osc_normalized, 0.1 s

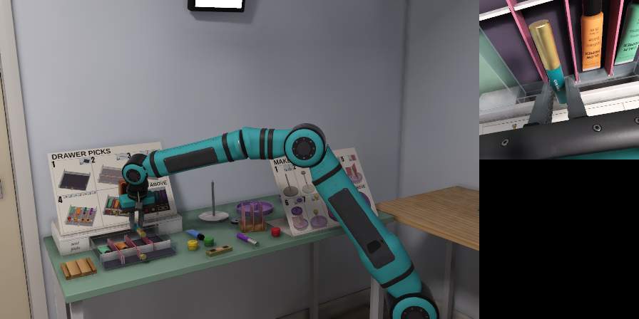R 880 412 79, 29 -10 -95, 33 94 0, 18. Base. Camera -419 1305 618, 66 -73 -20, -75 -67 -2

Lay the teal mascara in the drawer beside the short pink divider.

[-0.002, 0.000, -0.030, 0.000, 0.000, 0.000, 0.72, 0.000, 0.000, 0.000]
